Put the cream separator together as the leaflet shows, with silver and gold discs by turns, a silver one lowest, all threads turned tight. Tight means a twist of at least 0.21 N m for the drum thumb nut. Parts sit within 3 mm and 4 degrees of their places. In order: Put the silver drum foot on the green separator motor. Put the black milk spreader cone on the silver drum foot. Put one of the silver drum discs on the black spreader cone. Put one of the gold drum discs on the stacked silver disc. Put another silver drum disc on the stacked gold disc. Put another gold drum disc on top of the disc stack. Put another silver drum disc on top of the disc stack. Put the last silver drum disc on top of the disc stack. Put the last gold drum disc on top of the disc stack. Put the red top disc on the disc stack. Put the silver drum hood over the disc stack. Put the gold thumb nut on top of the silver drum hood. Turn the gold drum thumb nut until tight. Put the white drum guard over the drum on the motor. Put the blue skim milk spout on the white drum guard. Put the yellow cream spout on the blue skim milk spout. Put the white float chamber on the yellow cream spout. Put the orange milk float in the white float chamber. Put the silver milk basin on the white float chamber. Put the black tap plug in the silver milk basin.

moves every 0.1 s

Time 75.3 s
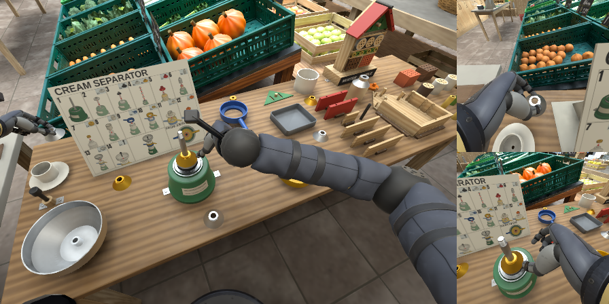C551 R485616344446582517527499596031t516514624i515578625m507543568r490541559l478541554e580594295 L352626370545582535562500421012t515473624i516438626m506455563r490458556l478458551e366568260 E506550

R552504520499508500500m499500506l500499503e537496486 L517467465500514500500
R552506520499509500500m499500504r500500504e533498485 L524474462500516499500
R551508521500510500500i500501500m500500503r500500502l501500502e530498484 L530480462500517499500
R550508522500510500500r500500502e527498484 L534485464500518499500
R550509522500510500500r500500502e525497485 L539488468500519499500
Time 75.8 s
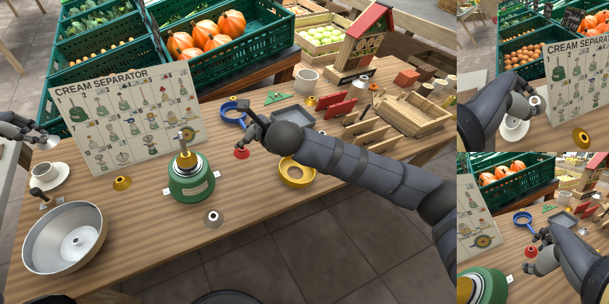C551 R513620356449582525543500590035t515512624i515581625m506543574r490540565l479539558e597593287 L368615350553582521537500407012t515473624i516438626m506455563r490458556l478458551e362552243 E506550

R550510522500510500500l500500502e523498485 L543489473500519500500
R550510523500511500500e519498486 L546488479500519500500
R550510522500511500500e517497487 L548486483500518499500
R550510522500511500500e514497489 L549485488500518499500
R549510523500511500500e512498490 L550485491500517499500
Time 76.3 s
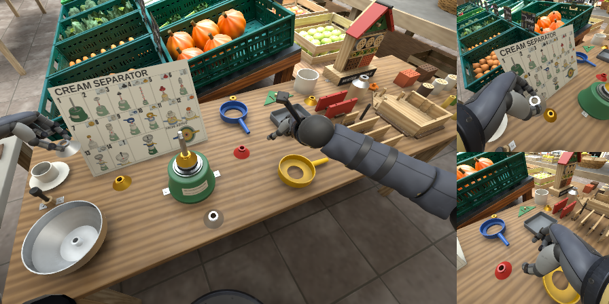C551 R540625368455582534560500580035t515512624i515581625m507543574r490540566l478539559e608591280 L393607339557582502504500400012t515473624i516438626m506455563r490458556l478458551e362547238 E506550

R549510523500511500500e509498492 L551485495500516499500
R549510523500511500500e508498493 L551485497500514500500
R549510523500511500500e506498495 L551484498500509500500
R549511523500511500500e504498497 L550483498500505500500
R549511523500510500500e502498499 L548484499
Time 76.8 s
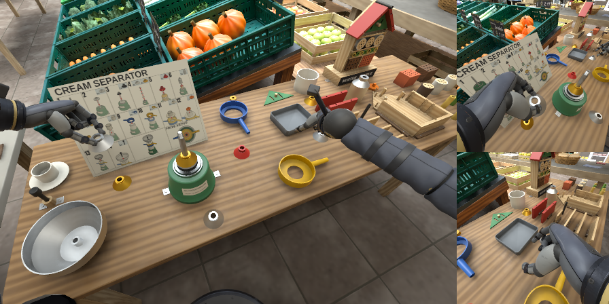C551 R566631381462582542575501566035t515512624i515581625m507543574r490540566l478539559e611590277 L420599337556582492486500401012t515473624i516438626m506455563r490458556l478458551e362550242 E506550

R549512523501510500500e499499502 L547485500500501499500
R548513523501509500500 L547485502
R546514522500508500500 L547485503
R539517519500507500500 L549486503
R529518514500506499500 L551486504e510525538
